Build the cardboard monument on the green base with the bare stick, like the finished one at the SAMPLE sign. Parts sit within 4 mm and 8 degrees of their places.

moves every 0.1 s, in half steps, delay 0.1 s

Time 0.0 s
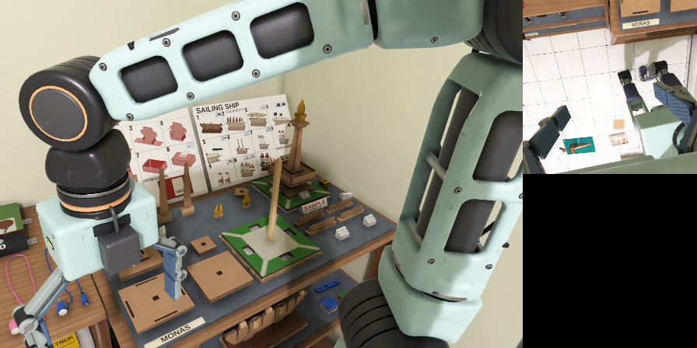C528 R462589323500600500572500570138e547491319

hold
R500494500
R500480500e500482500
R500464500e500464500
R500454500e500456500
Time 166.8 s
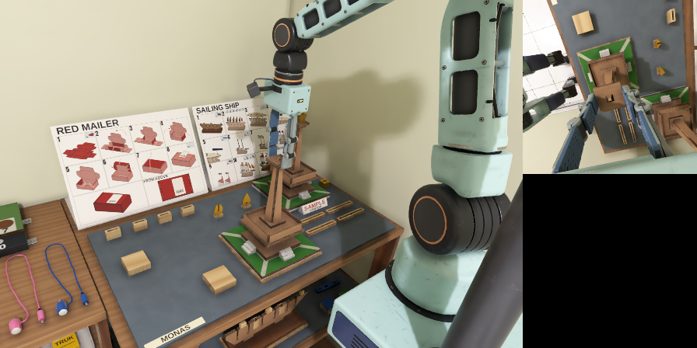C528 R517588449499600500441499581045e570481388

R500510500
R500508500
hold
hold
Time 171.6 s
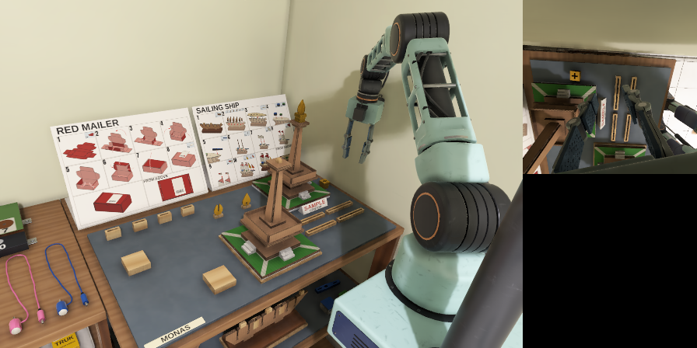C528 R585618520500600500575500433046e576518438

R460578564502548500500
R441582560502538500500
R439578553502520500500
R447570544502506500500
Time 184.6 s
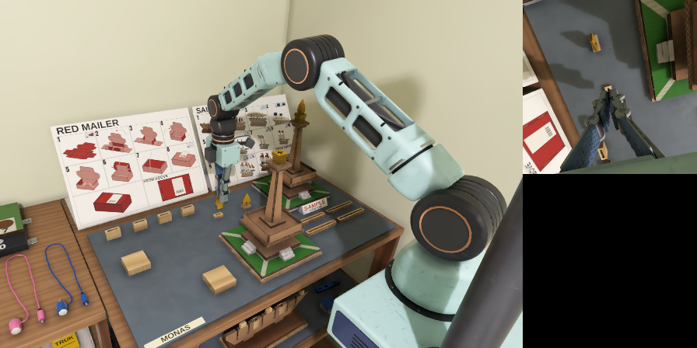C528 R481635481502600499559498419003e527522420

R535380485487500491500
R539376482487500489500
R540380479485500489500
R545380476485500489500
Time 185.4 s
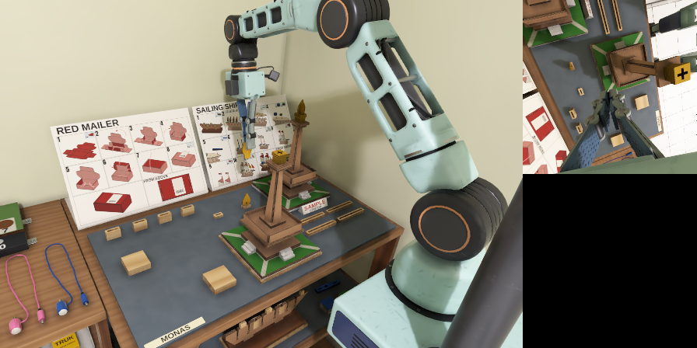C528 R501585469514597482558477421003e540501409

R570430433495500495500
R564448436
R549470448
R532492465
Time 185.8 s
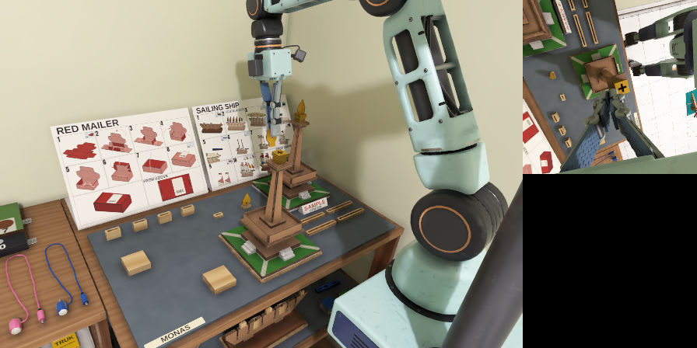C528 R514573455515597481557475422003e551488396

R518504481
R508504492
hold
hold
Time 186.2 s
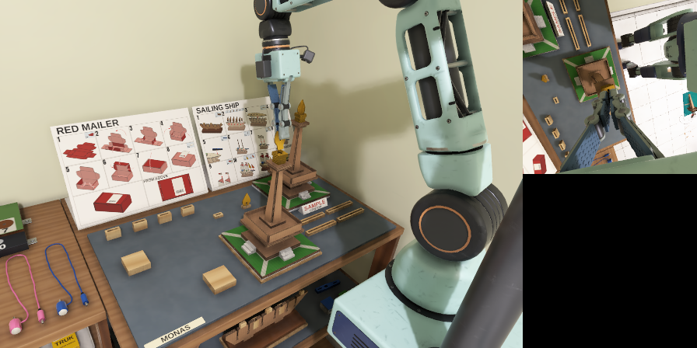C528 R517573453516597480557474422003e553487394

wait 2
R500502500
R500508500
R500510502
R500508502
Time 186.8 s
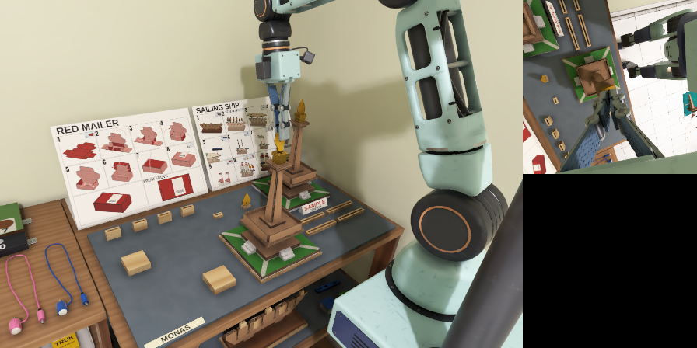C528 R517574453516597480557474422003e553487394

R500506500
R498502500
R499500502502500501500
R502502500508500506500
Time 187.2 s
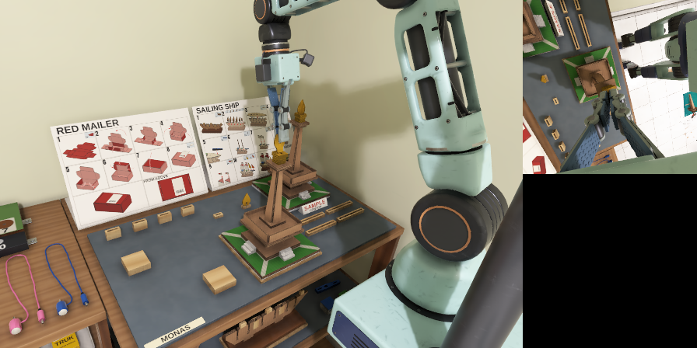C528 R517575453516597480557475422003e553487394

R505502495515500511500
R506502490518500514500
R506506490518500514500
R504508493515500511500
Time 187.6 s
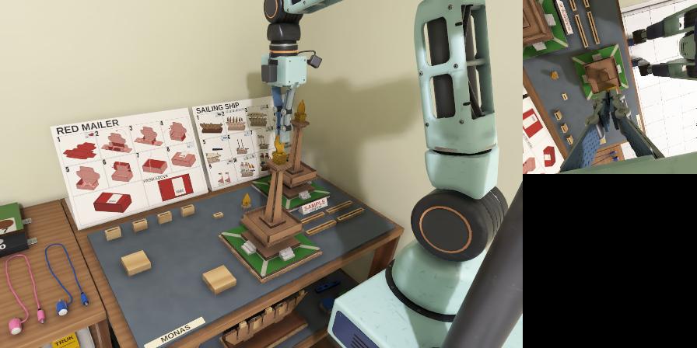C528 R518575452506600493559490420003e560482385

R504512493513500509500
R503516495510500508500
R497500503493500496500
R495500505489500490500
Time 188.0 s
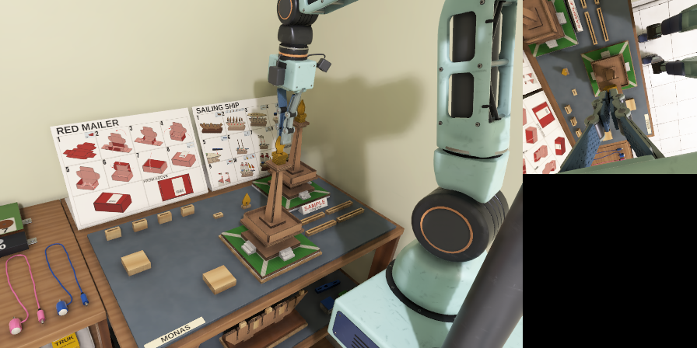C528 R519575451502600498559497419003e564480382

hold
hold
hold
hold
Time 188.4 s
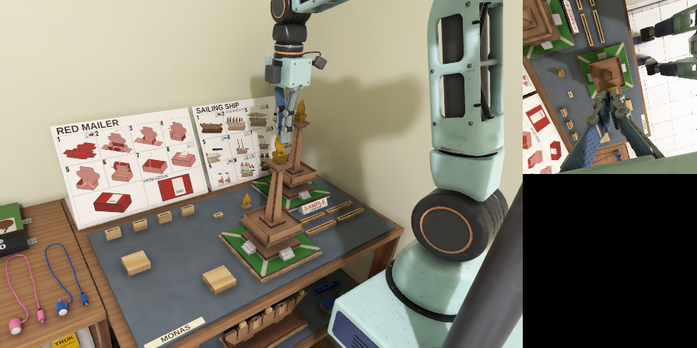C528 R518575452504600496559494419003e562481383

hold
hold
R500498500
R500496500
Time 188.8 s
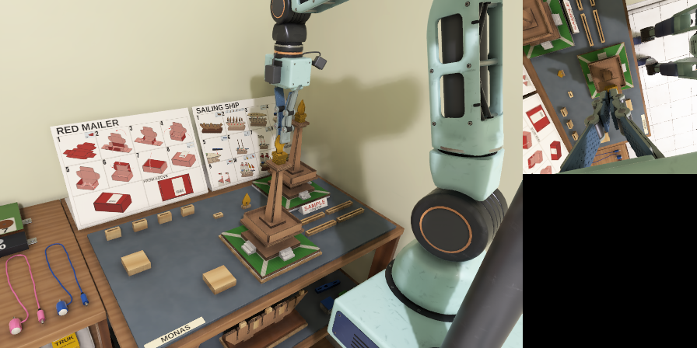C528 R518575452505600496559494419003e562481383

hold
hold
hold
R499500502492500494500
R497500505480500487500
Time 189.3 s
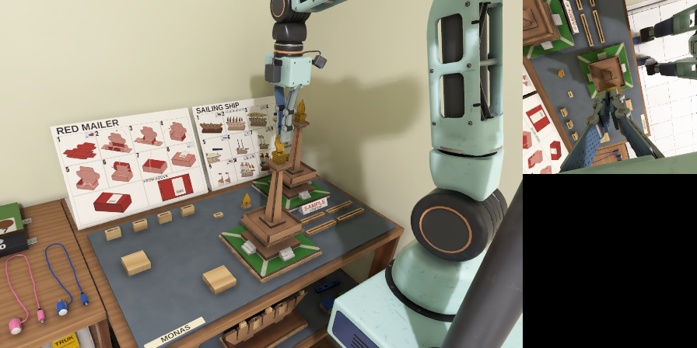C528 R518574452505600495559493420003e561482385

R494504508472500480500
R495504505478500485500
R499504502
R500502500
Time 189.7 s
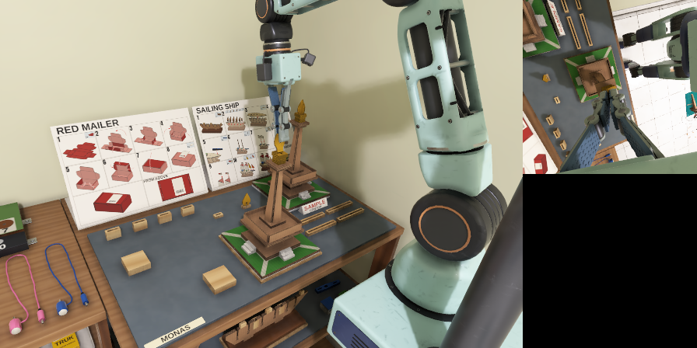C528 R517575453516596479557474422003e553487395

R499502502
R499502502505500503500
R503502497513500509500
R508500492518500512500
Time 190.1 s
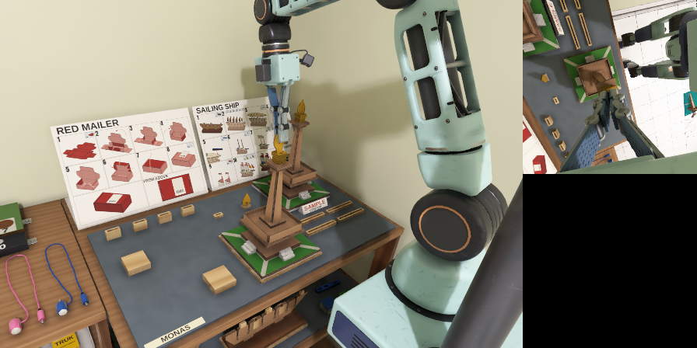C528 R517575453514597482557477421003e555485392

R508500490520500513500
R504504493518500512500
R502508493513500511500
R503508495511500510500
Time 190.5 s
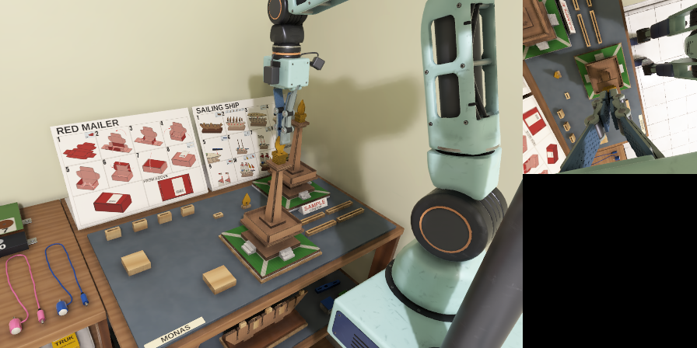C528 R518576451505600495559493419003e562481383

R503508497508500506500
hold
hold
hold
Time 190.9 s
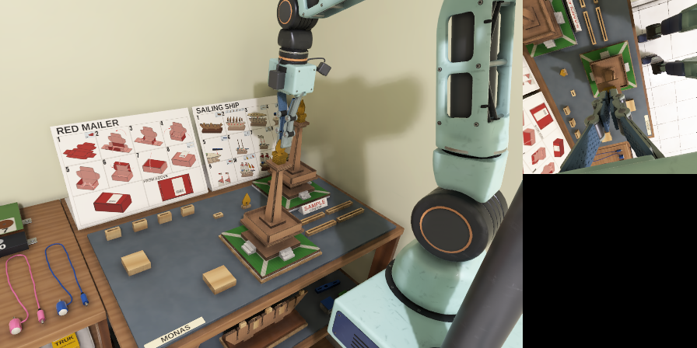C528 R519577451501600500559499419003e565480380

hold
hold
hold
R500500500500500500512
hold
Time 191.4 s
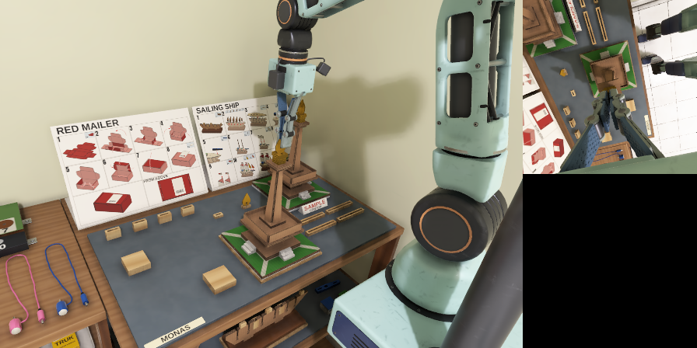C528 R519577451501600500559499419004e565480381

hold
hold
hold
hold
R500486500
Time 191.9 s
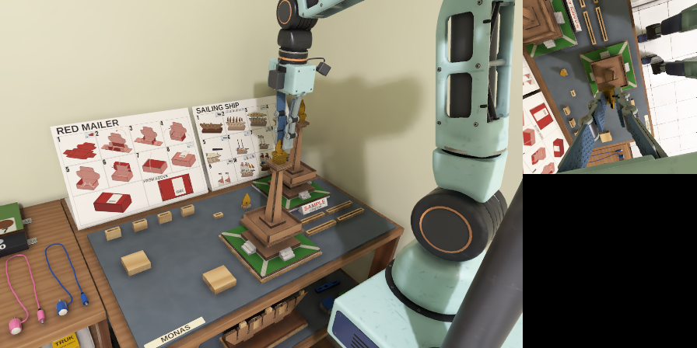C528 R519577451501600500559499419018e565480381

R500470500
R499450504
R496442509
R494456524
